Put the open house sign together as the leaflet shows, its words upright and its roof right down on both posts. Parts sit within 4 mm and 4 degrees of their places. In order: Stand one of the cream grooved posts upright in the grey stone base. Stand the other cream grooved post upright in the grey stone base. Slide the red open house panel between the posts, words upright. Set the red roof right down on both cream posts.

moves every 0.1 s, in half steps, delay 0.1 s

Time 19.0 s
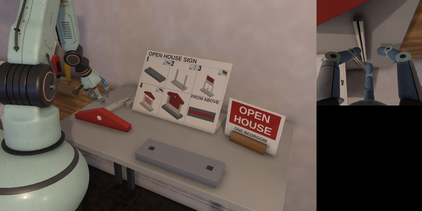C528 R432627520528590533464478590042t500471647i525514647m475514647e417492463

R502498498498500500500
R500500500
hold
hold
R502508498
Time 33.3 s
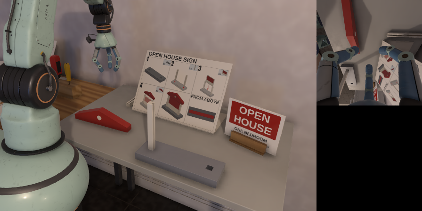C528 R444593517506600496585497553050t500466647i528516647m471516647e424486452

R507570606
R523572604500500498500
R538572599
R556572593502500496500
R573568583502502496500
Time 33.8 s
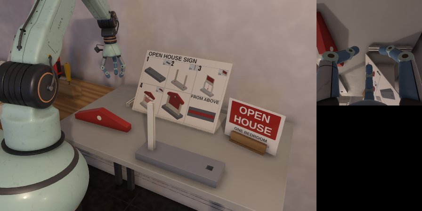C528 R450611545508600494585496552050t500466647i528516647m471516647e429508477

R586566572
R592560557502500498500
R589550543502500496500
R571538529
R550526517
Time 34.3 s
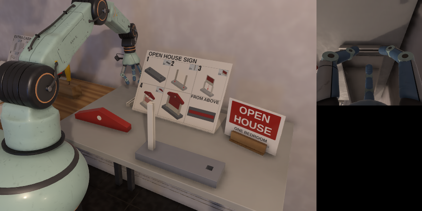C528 R472625561510599494586494551050t500466647i528516647m471516647e440534488

R531516509
R514508503500500498500
hold
hold
R498510500
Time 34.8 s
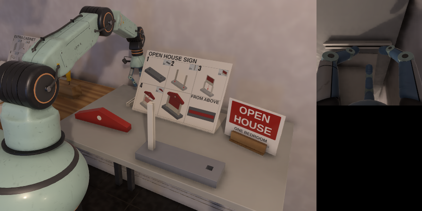C528 R477628562511599494586494551050t500466647i528516647m471516647e442538489

R498522502
R498538502
R496550502
R498552500
R502544498
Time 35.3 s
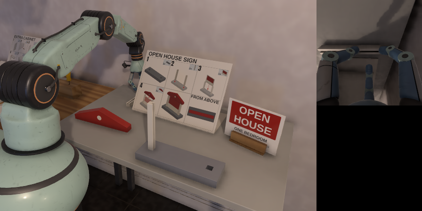C528 R476637563511599494586494551050t500466647i528516647m471516647e442545491

R504530498
R502516500t500506500i494497500m506497500
R500508500t500512500i489494500m511494500
Rt500512500i489494500m511494500
R500502500t500513500i489493500m511494500
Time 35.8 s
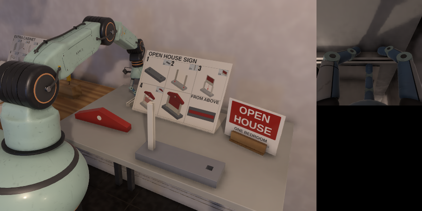C528 R477643562511599494586494551036t500474647i522513647m477513647e442547491

R500502500t500503499i498498499m503499499
R500504500t500503498i494497497m507496496
Rt500505496i491497494m512493493
R502504500t500507496i489496494m513492492
Rt500508497i489497495m514491493
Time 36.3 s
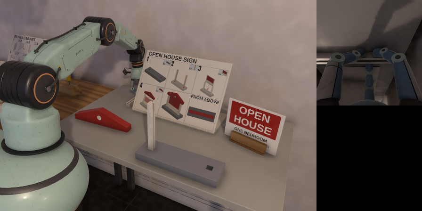C528 R477644562511599494586494551023t500481645i516507645m481511646e442548491

R500502500i491499497
Ri491501498m513492495
Ri492502498m513491494
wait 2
R498496498t500505498i492503498
R493488495500498500500
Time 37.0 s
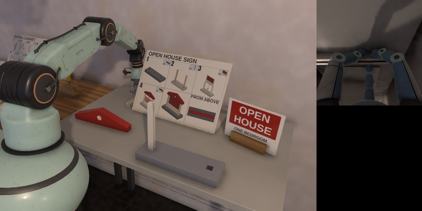C528 R477644562511599494586493551020t500483645i514506645m481511647e442547491

R479474488500490502500
R462464480500484502500i492504498m513490493
R448460467500478502500i492497496m514492494
R443458455500474502500
R445458449498472502500
